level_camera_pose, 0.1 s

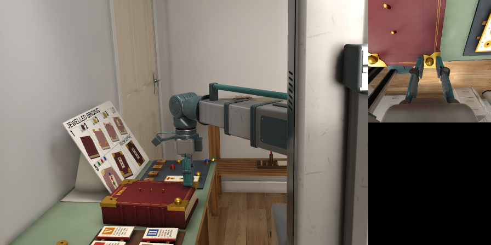R -9 426 1104, 0 100 0, 16 0 99, 28. Camera 510, -1 22 98, 100 5 0
R498606526500600500516500599028

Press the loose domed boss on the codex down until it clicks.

R498606526500600500516500599034
